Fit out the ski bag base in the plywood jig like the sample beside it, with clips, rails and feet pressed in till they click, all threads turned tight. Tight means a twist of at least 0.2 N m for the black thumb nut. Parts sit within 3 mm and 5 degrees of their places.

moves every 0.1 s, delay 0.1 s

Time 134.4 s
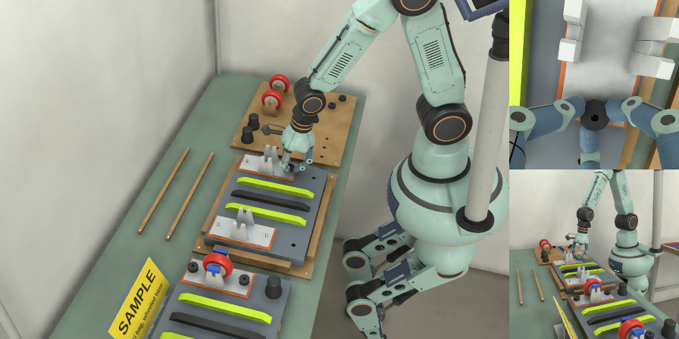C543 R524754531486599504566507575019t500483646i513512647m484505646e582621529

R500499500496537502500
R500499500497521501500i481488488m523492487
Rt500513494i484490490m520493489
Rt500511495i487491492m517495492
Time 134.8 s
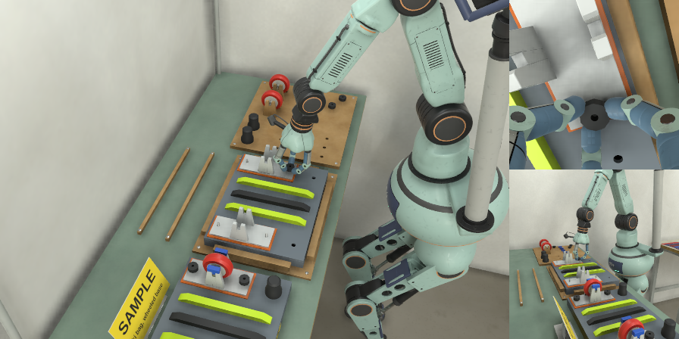C543 R524754531487599504592511537019t500483647i514510647m484506646e582621529

hold
Rt500508496i489493494m513496494
Rt500503499i496498498m505498498
Rt500499500i501500500m499500500
Rt500497500i502501500m498501500
Rt500495500i504502500m496502500
Rt500495500i505502500m496504500
Ri504501500m497504500
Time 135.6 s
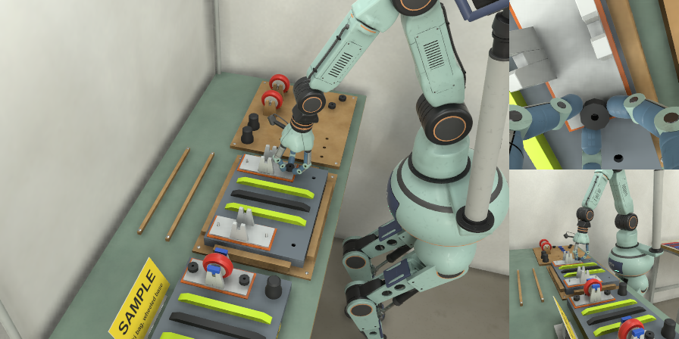C543 R524754530486599504592511537025t500479647i517512647m481508647e582621529

Ri502500500m499503500
R500500500501497500500
R500500500503483500500i500499500
R500500500504467499500
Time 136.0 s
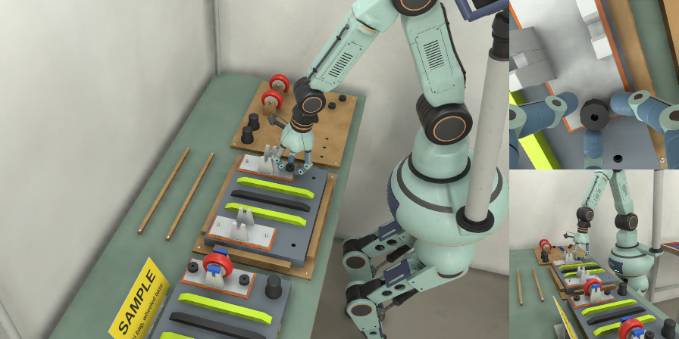C543 R524754531486599504591511539033t500476647i521513647m479512647e582621529

R501500501506454498500
R501500501507447498500
R500500500507444498500
R500500500508443498500
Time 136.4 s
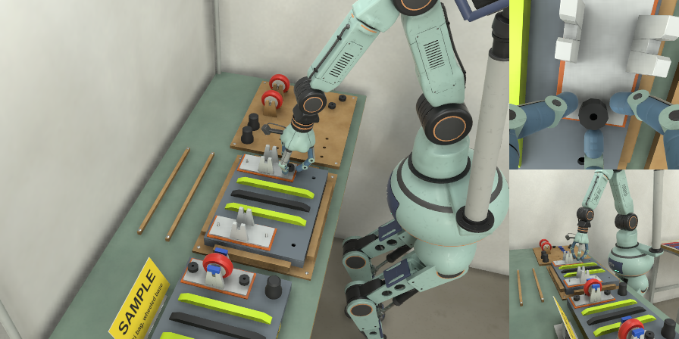C543 R524754531486599504551504586032t500476647i521512647m479512647e583621529

R500501501508442498500
R500500500508443498500
R499500500508442497500
R500500500508444497500
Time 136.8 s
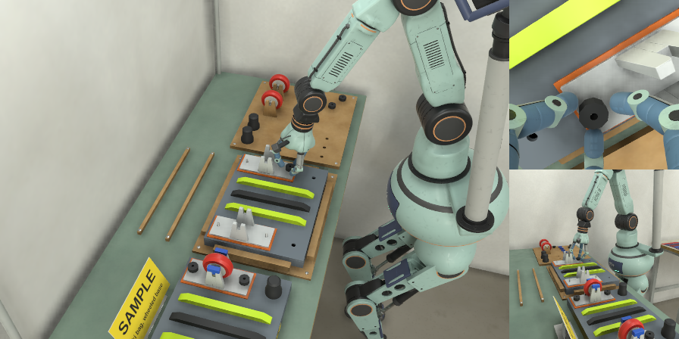C543 R524754531485599503467492594032t500476647i521512647m479512647e583621530

R500500500507443498500
R500500500507443498500
R500500500508444498500
R500500500508444498500
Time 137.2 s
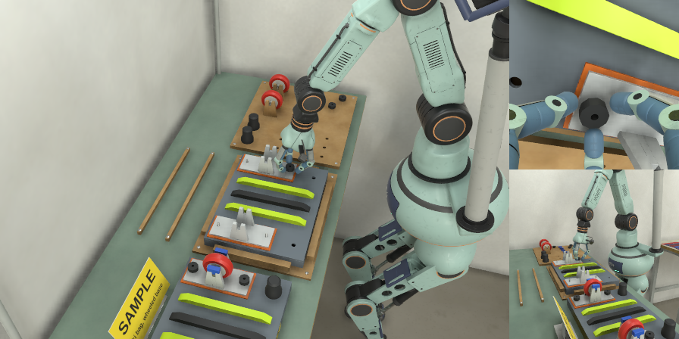C543 R524754531486599503407486534032t500476647i521512647m479512647e582621530

R500500500508442497500
R500500500508442497500
R500500500508443498500
R500500500508444498500
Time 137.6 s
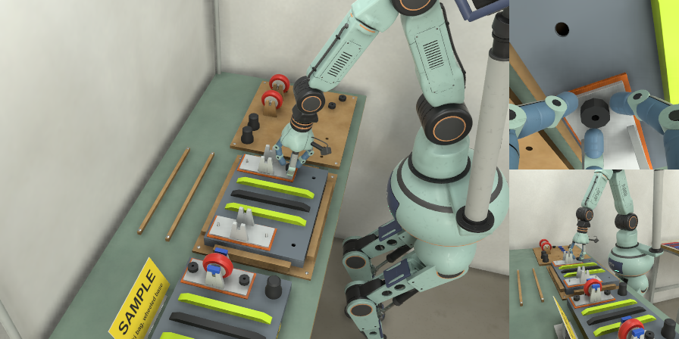C543 R524754531487599503414490451032t500476647i521512647m479512647e582621530

R500500500508444498500
R500500500508443498500
R500500500508443498500
R500500500508443497500
